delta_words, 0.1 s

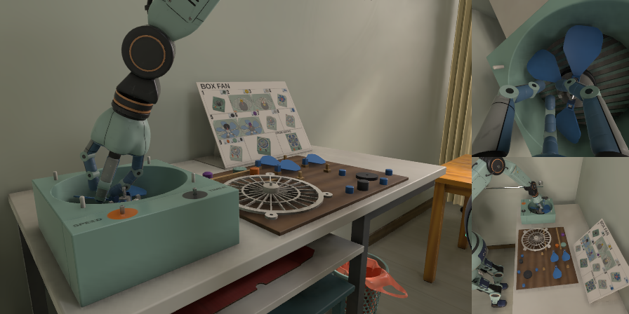R -232 174 538, -42 90 13, 85 44 -28, 21, tips 0 -18 146, 16 9 147, -16 9 147. Base. Camera 255, 0 22 98, 100 2 0

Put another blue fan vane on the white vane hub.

R up 21 open 5t500497500i503502500m498502500 B500500500
